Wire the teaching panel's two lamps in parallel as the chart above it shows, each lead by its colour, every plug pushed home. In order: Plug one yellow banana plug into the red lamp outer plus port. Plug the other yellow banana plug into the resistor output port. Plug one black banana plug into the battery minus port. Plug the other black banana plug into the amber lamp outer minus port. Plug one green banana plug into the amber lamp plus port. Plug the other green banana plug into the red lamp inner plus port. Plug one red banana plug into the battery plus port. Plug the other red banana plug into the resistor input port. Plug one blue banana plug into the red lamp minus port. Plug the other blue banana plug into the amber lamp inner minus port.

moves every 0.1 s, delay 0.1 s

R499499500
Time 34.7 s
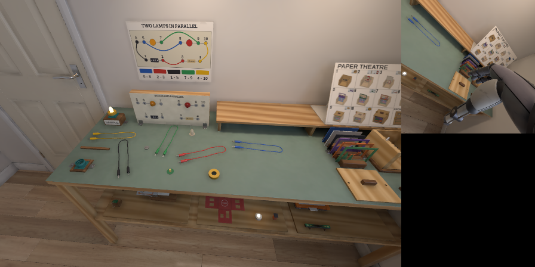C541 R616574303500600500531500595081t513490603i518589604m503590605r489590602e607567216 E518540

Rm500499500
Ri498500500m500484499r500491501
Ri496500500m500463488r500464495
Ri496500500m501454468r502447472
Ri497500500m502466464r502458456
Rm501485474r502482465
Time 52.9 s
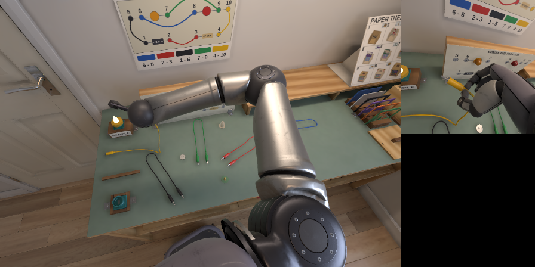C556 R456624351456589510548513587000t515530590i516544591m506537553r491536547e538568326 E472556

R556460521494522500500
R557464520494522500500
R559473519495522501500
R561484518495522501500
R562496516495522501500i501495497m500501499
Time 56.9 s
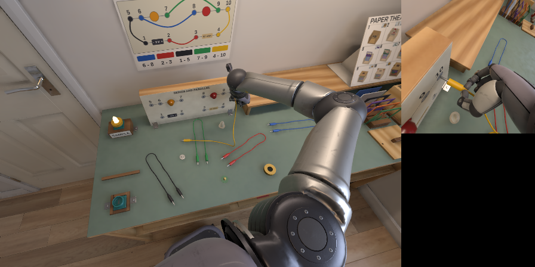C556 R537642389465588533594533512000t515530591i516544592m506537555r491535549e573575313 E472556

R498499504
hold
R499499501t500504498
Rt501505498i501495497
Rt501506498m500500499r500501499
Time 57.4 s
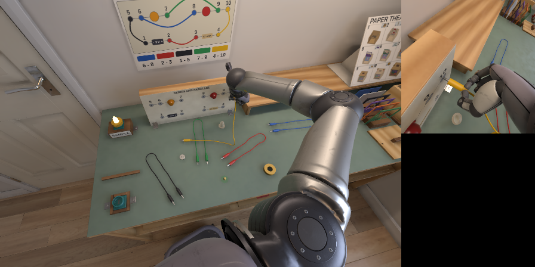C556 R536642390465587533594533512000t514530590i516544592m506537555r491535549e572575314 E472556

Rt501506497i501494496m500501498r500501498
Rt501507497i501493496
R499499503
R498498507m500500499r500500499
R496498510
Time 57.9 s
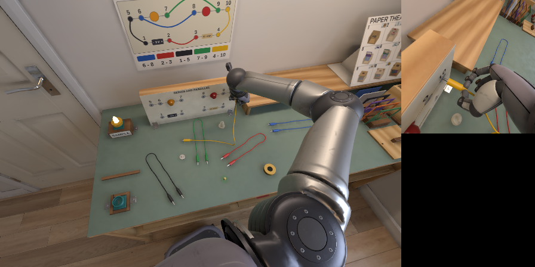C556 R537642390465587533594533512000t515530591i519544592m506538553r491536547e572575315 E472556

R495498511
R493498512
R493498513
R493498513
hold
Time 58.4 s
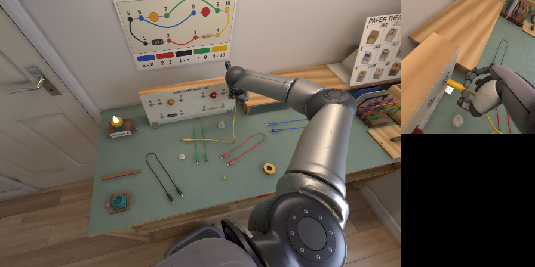C556 R536642393465588533594533511000t515530591i519544592m506538553r491536547e569575318 E472556

R495498507e500502501
R497497501e504502497
R498498499e506502496
R498498497
hold
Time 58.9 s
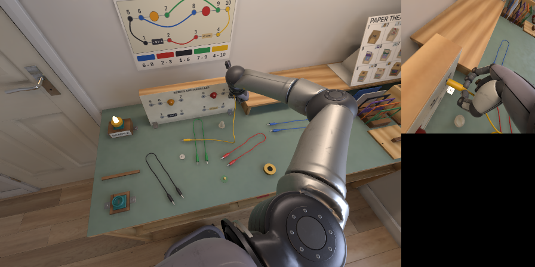C556 R536642392465587533594533511000t515530591i519544592m506538553r491536547e571576315 E472556

hold
R499498498
hold
hold
hold
Rt500502499i497497497m500499502r500500502
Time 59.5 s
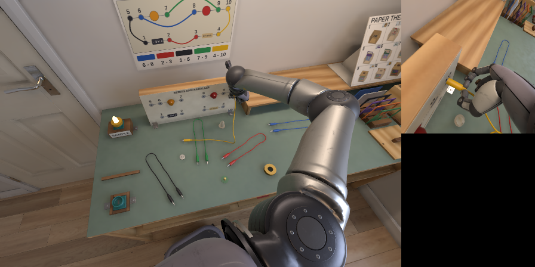C556 R536642391465587533594533512000t515530591i519544593m506538553r491536547e571575315 E472556

Rt499494500i496508499m500500505r500498505
Rt499489500i496516499m499499508r500498506
Rt499488500i498518500m499500507r500499505
Rt499491500i498511500r500500504
Ri499504500m500500502
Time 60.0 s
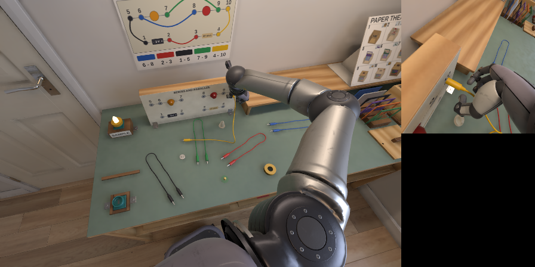C556 R536642392465587533594533512019t514518591i514562592m505537562r491534554e571575315 E472556

hold
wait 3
R500497498
R501493497
R504485495
R505478492500499500500
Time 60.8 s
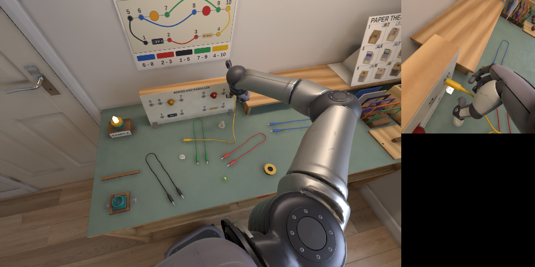C556 R537640391465587533594533512020t513516591i514562592m505537562r491534555e572575314 E472556

R504471489500497499500
R500468486501495499500
R492471484501490498500
R484477482502486497500
R475485480503481496500
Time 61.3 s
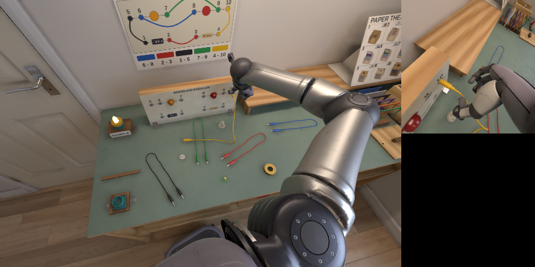C556 R536630386463588531593531521021t513516591i514562592m505537562r491534555e577573310 E472556

R469491479503478496500
R465496478504477496500
R464497478504476496500
R464499478505476496500
R465502479505475496500
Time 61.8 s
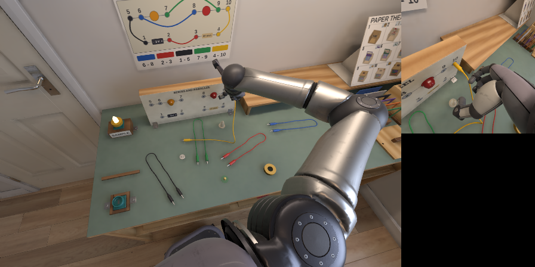C556 R523627377460588524583524550021t513516591i514562592m505537562r491534555e579573308 E472556

R467507480505475497500
R469513481505475497500
R472519483505476498500
R474524484506476498500
R475527485506476499500
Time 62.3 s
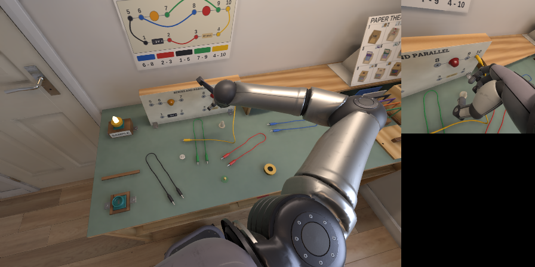C556 R511633370457589516562516576021t513516591i514562592m505537562r491534555e579574309 E472556

R476530485506476499500
R476530485506475500500
R476530485506475500500
R475530485506475501500
R476530485506476501500e494511504
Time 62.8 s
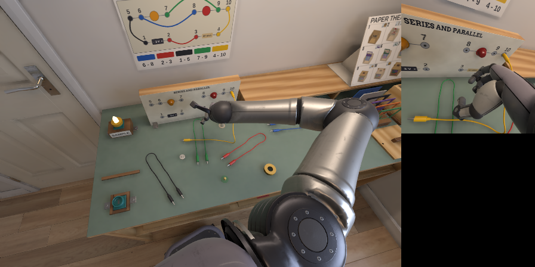C556 R501645365454588508533508594021t513516591i514562592m505537562r491534555e578577310 E472556

R476531485506476501500e493513505
R477531485506476501500
R479533487505479501500
R482536489504482502500
R487538492503487502500
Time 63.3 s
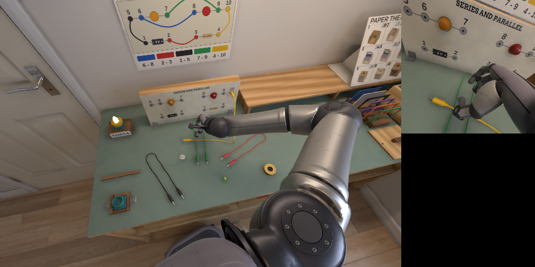C556 R492658359451587500503502600021t513516591i514562592m505537562r491534555e574582313 E472556

R491537494502491501500
R495531496
R498523498
R499513499
hold
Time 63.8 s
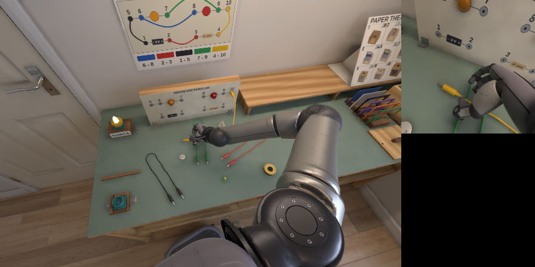C556 R490670358450587498495500600021t513516591i514562592m505537562r491534555e569587315 E472556

hold
hold
hold
R498503499t501505500i501495500
R497507498
R495512498i500495500
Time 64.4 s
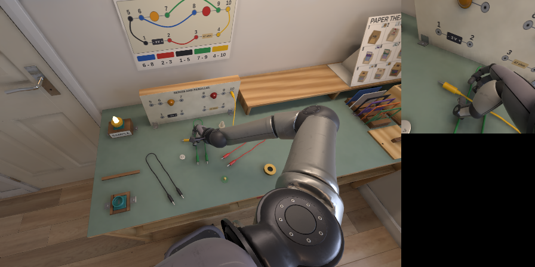C556 R490671358450587498495500600015t514520591i515559592m505537562r491534555e569588315 E472556

R493514498t500502500i500495500
R493513499t500502500i500495500
R494510499t500502500i500495500
Rt500503500i500495500
Rt500503500i501495500
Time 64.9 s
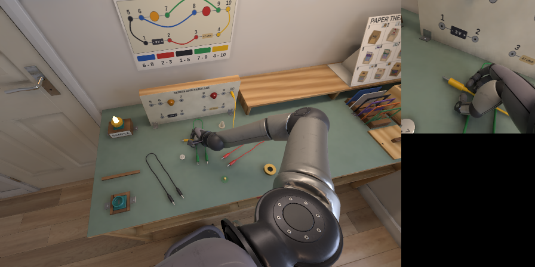C556 R488676358450587498495500600008t515523590i515552592m505537562r491534555e566591317 E472556

Rt500504500i501495500
Ri501495500
Rt499503500i500495500
Rt499503500i500495499
Rt499504500i500495499
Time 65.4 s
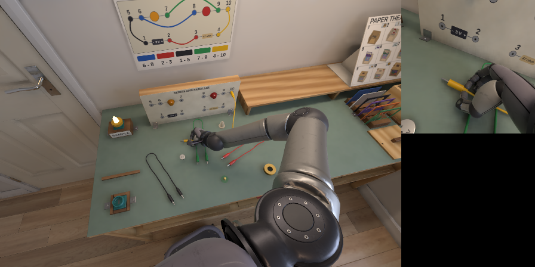C556 R488676358450587498495500600001t515527590i516545592m505537562r491534555e566591317 E472556

Rt499500500i500499500
Rt500502499i501498499m500500499r500500499
Rt500506498i501494497m500500497r500500497
Rt500507497i501493496
Rm500500497r500500498
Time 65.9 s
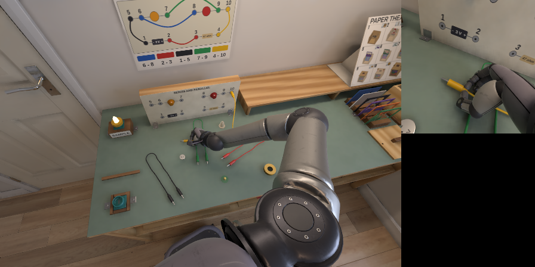C556 R488676358450587498495500600000t515528590i516543591m505537560r492534553e566591317 E472556

Rt500507497m500500497r500500498
R500499499r500500498
R500495499m500500497r500500498
R499486499
R499476500t500505499i501496498m500500498r500501498
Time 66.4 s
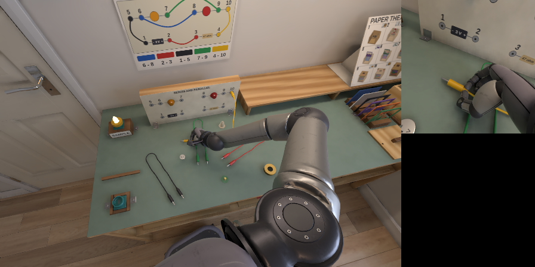C556 R488675357450587498495500600000t515528590i516543591m505537556r492534550e566590316 E472556

R500465500499502500500t500503499i500497499m500501498e513482496
R503457500499504499500m500501500e517480493
R505452501497508499500t500504499m500500501
R509450502495512499500i501496498r500500501
R512452503493516499500
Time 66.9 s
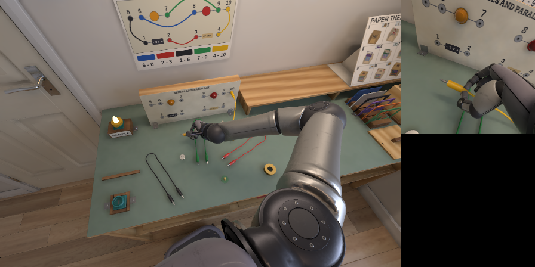C556 R489659358451587499503502600000t514528591i516543592m505537555r491535549e572582314 E472556

R515455503492519498500
R516457503491521498500t501505498
R516458503490522499500t501506498i501495497r500500499
R517458503490522500500t501506497i501494496m500500499
R517458504490523500500t501507497m500501498r500501498
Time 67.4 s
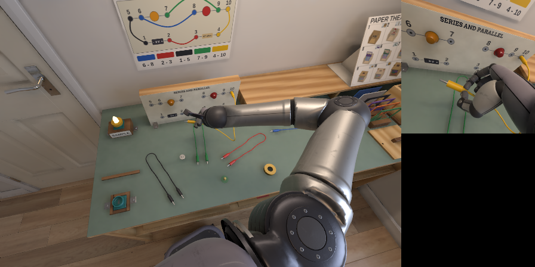C556 R496641360452588503531514594000t514529591i517543592m505537555r491535549e577576311 E472556

R518458504490523501500t501508496i500493495
R518459504490523501500
R518463505491522502500i500493496m500500499
R519469505491522502500r500500499
R521480506491523503500
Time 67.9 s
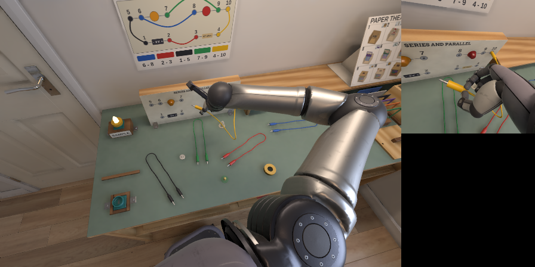C556 R504626363451587506558527577000t514529591i516542592m505538553r491536547e579572309 E472556

R523494506491523504500t501505498i501495497
R526509507492523505500t502504498i501496498m500500501r500500501
R528521508492523505500m500500502
R530529508492523505500t501504498m500499502r500499502
R530532508493523506500m500499502r500499502
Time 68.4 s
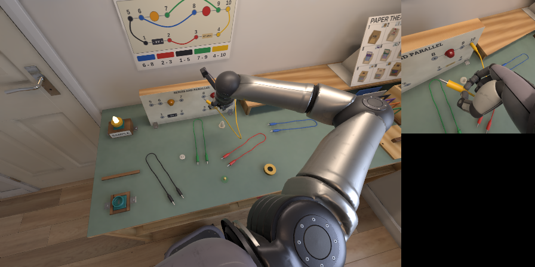C556 R514629366448585512576539552000t514528591i516543592m505537554r491536548e581573307 E472556

R530533508494523507500
R530534507494523507500
R530534507494522507500
R529534508495522507500
R526535511496520507500
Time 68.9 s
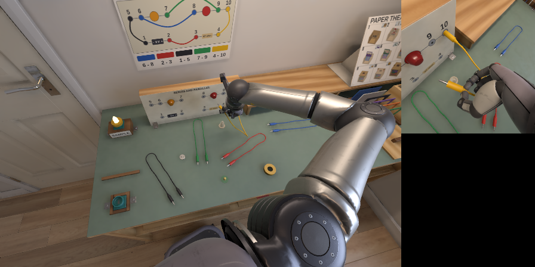C556 R526643370445581521583550523000t514528591i517543592m505537556r491535549e583575305 E472556

R520536514497517506500
R512537518498512505500e488508511
R505538522499508503500t501505498e481509517
R500536523e478510519
R497532522t501506498i500495497m500501499r500500499
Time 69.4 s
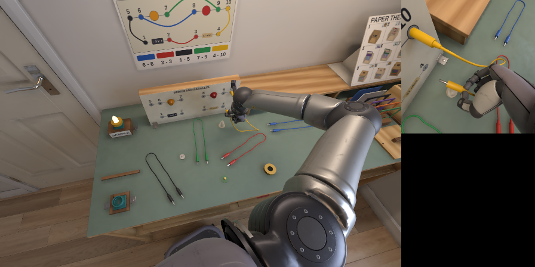C556 R531657377444578528582556507000t514528591i517543592m505537556r491535549e578578310 E472556

R496525517t502507497i501494496m500501498r500501498
R497517512
R498509507t502508496i502493495
Rt501506497i500495497m500500499
Rt501504498i500496498
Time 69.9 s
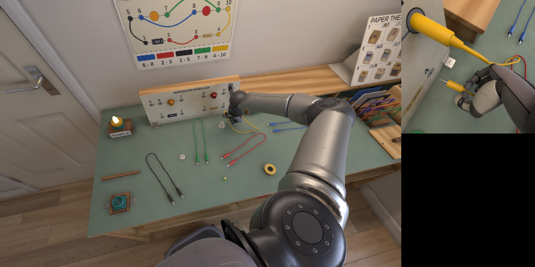C556 R530665382444578528582556506000t514529591i516542591m505538553r491536548e572580314 E472556

Rm500500501r500499501
Rm500499502r500499502
hold
R499499500
R499499502501501500500
R498499505
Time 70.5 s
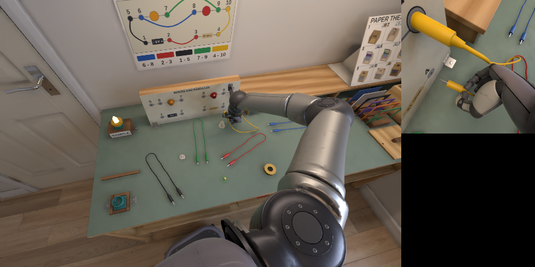C556 R530665383444578528582556507000t514528591i516542592m505537555r491535549e572580314 E472556

R498499508501502500500
R498498509501502500500
R498499510501502500500
R497499509502501501500
R497499508503501501500
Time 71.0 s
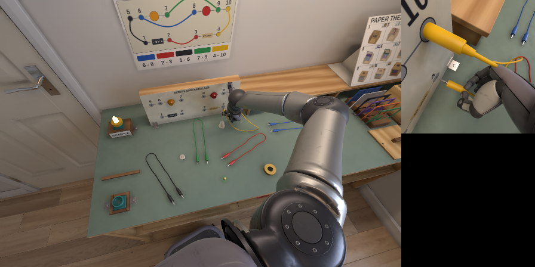C556 R529665386445578531582556505000t514528591i516542592m505537555r491535549e569581316 E472556

R498499506
R499499504503500500500
R499499502502500500500
Rt501505498m500500501
Rt501506498i501495497m500501500
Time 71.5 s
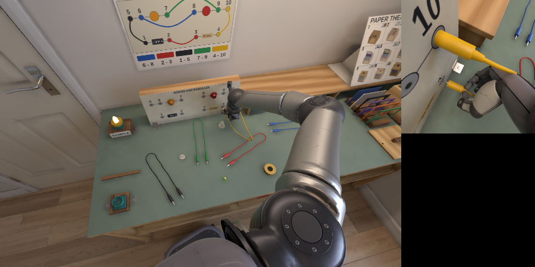C556 R529665388445576534582557507000t514528591i516543592m505537555r491535549e568581317 E472556

Rm500501499r500501499
Rt502507497i502494496r500501498
Rt502508497i502493496m500500498
hold
Rt501508496r500500499
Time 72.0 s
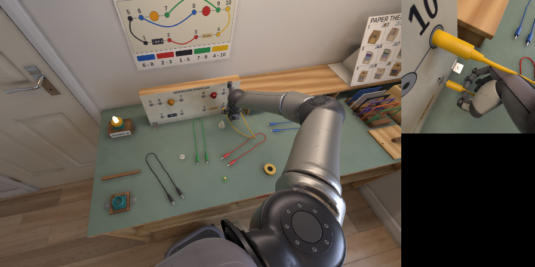C556 R529665388445576534582557507000t514529591i516543592m505537553r491536548e568581317 E472556

Rt502507497
hold
hold
R499499502502500500500t502508496
R498499505505500501500
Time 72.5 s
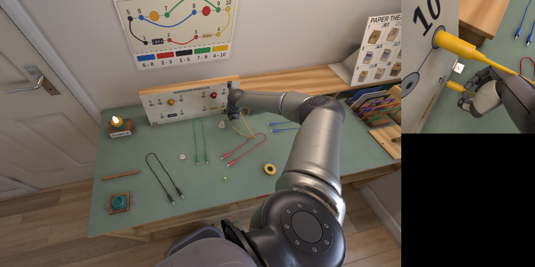C556 R529665388445576534582557507000t513529591i516543592m505537553r491536547e568581317 E472556

R497499508506500502500
R495499510506500502500
R495499510
R493498512
R493498512
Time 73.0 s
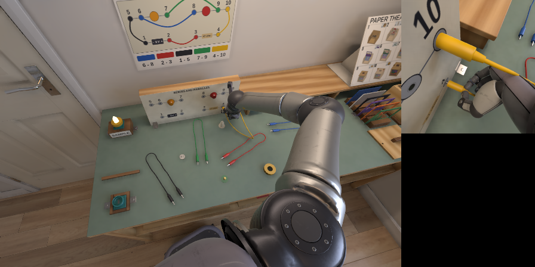C556 R528665391443573538581558510000t513529591i516543592m505537553r491536547e568582318 E472556

hold
R496498505
R498498502
R499498499
R500498497499500500500
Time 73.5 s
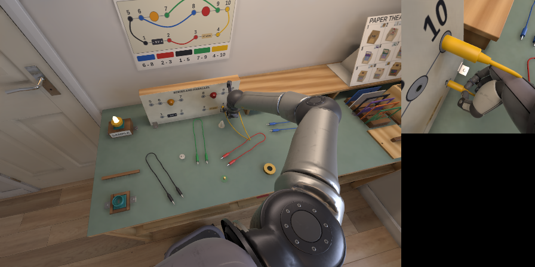C556 R528665392443573539581558510000t513529590i516543592m505537553r491536547e568582317 E472556

R500498496
hold
R500499497
Rt501507497m500501500
hold
hold
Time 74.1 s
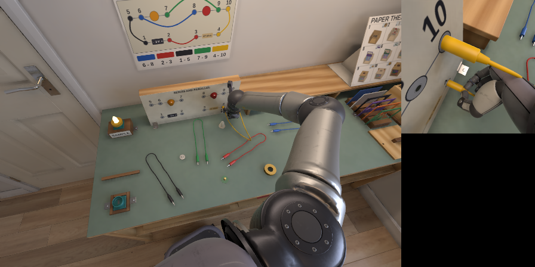C556 R528665390443573538581558510000t514529591i516543592m505538553r491536547e568581316 E472556

hold
Rt501502499i500500498m500499502r500499502
Rt500494500i499512500m500499503r500499504
Rt500489500i498519500m500499508r500498508
Rt499488501i498517500
Rm500500505
Rt499497499i499503500m500500503
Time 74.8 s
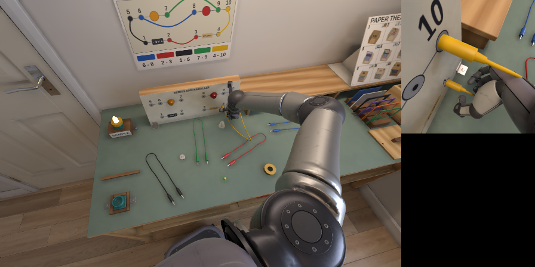C556 R529665390443573538581558510019t514517592i514562591m505537561r492534555e569581316 E472556

Rt500499499
hold
hold
R500498499
R501497498
R503493496
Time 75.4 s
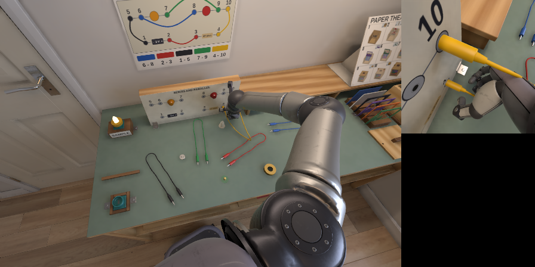C556 R529664390443573538581558510020t514517591i514562592m505537563r492534555e569581316 E472556

R507486493
R510478490500501499500
R510471486499503499500
R506467481498506498500
R497466475497510497500
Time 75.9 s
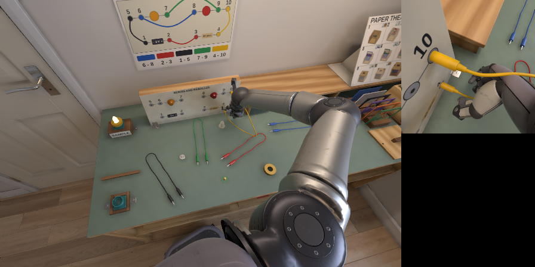C556 R532656386445574539582557507020t514517591i514562592m505537563r492534555e575578312 E472556

R488469470496514495500
R480473467495518495500
R475476466494520494500
R471477465493522494500
R470478464493522494500e482495514
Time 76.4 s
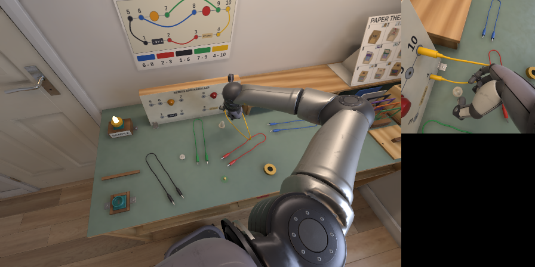C556 R526646374460580545584551484020t514516591i514562592m505537563r492534555e575575312 E472556

R470478464492523495500
R470479464491523496500
R470479464491523496500
R470479465491523497500
R470479465491523498500
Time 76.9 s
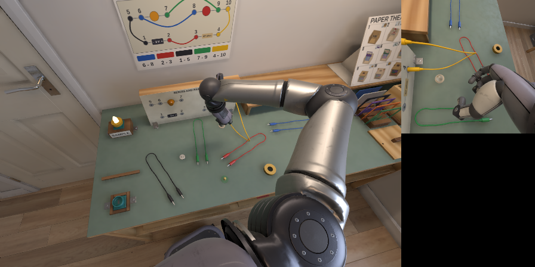C556 R515638360479587545577543453020t514516591i514562592m505537563r492534555e567572318 E472556

R470479465490524499500
R471480465490524499500
R471481465490524499500
R472484466491524499500
R472489467492524499500
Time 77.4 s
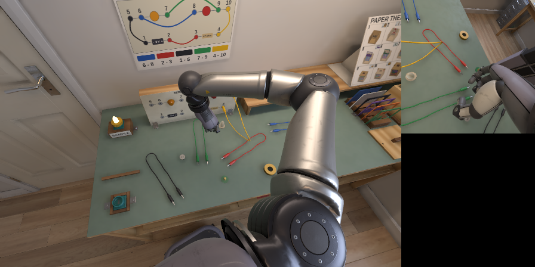C556 R504630347494592538557534425020t514516591i514562592m505537563r492534555e558569322 E472556

R473497468494524498500
R474505469495524496500
R475512470496524494500e476509508
R475516471496524493500
R476518472496524492500
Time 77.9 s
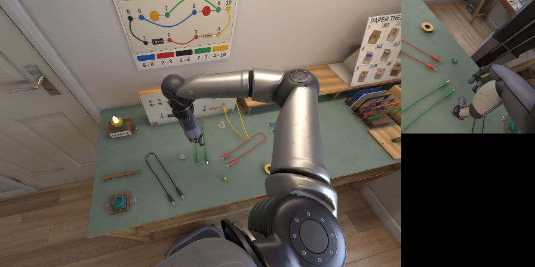C556 R495632334511594531530526408020t514516591i514562592m505537563r492534555e549570325 E472556

R476519472496524492500
R476520472496524493500
R476520472495523493500
R476520472495523493500
R477520473494523493500
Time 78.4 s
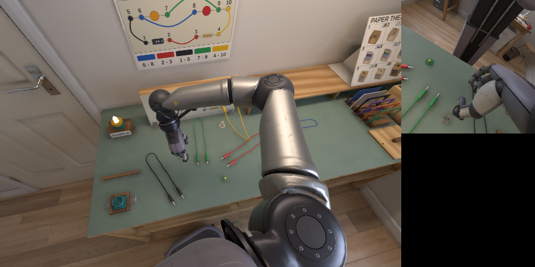C556 R486640323530594518501519402020t514516591i514562592m505537563r492534555e539575327 E472556

R477520473494523494500
R477520473493524495500
R477520473493523495500
R477520473493523495500
R478520473493523496500
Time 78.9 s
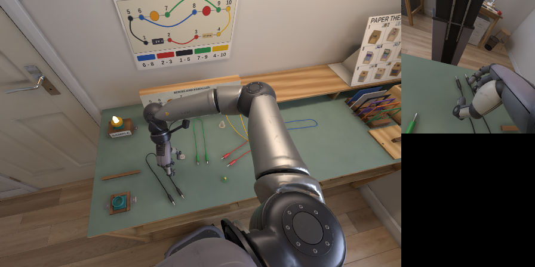C556 R477648312540592498471511405020t514516591i514562592m505537563r492534555e532581327 E472556

R478519473492523496500
R478520473492523497500
R479521474492522497500e496523496
R481525476493520498500
R484529480494517498500
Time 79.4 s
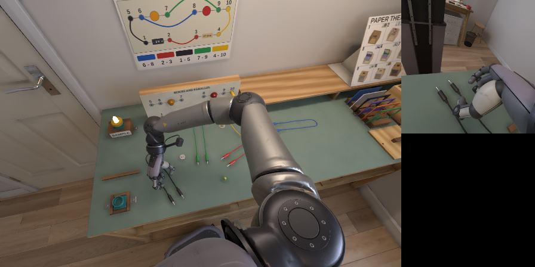C556 R469657301541588476444503417020t514516591i514562592m505537563r492534555e529589326 E472556

R488533485496512499500
R492533490497508500500
R496529494
R498522497
hold
